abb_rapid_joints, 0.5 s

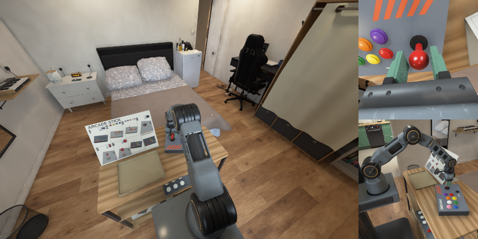R joints 6 52 83 0 45 -168, 587 -59 109, -1 0 -100, 32 95 0, 43. Torso joints 503. Base. Camera 16 133 817, 68 -30 -67, -40 -92 0
MoveAbsJ [6.4,52.2,83.1,0.2,45.3,-168.0], vmax, fine, tool0;
g_MoveTo 42.6;
Set_torso [503.1];
Set_base [0.0,0.0,0.0];

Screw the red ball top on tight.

MoveAbsJ [6.5,52.2,83.1,0.2,45.2,-168.1], vmax, fine, tool0;
g_MoveTo 2.6;
